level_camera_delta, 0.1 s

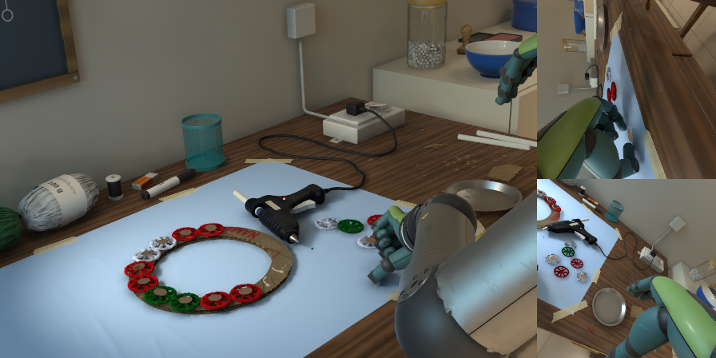R 385 370 1086, 0 100 0, -62 0 78, 96, tips 15 -12 123, 21 106 124, 4 106 125, -13 107 122, -28 104 102. L 127 578 973, -63 72 31, -43 1 -90, 10, tips 17 -29 106, 17 -65 108, 7 -43 74, -10 -40 66, -22 -39 59. Camera 580, -2 40 92, 100 6 0

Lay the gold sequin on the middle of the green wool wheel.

R500500500 L499498500500500500501t500500500i499500500m500500500r500500500l500500500
